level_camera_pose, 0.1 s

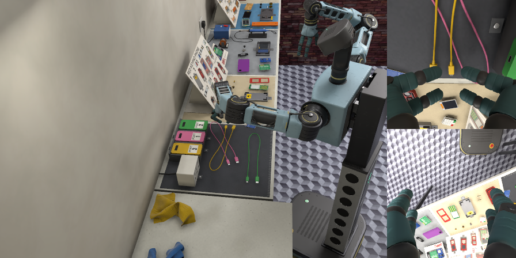R 471 992 1653, 0 100 0, -59 0 -81, 112, tips 19 -66 131, 19 66 131, -19 66 131, -19 -66 131. L 27 1259 1452, 2 100 5, -98 1 18, 23, tips 19 19 110, 19 -19 109, -19 -19 109, -19 20 109. Base. Camera 1321, -7 66 75, 99 11 0
R618748663500600500441500419112t500500500i500500500m500500500r500500500 L507815613502600505402501518023t500500500i500500500m500500500r500500500 B500500500

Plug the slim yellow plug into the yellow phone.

L506821614501600505401500516022t500499500
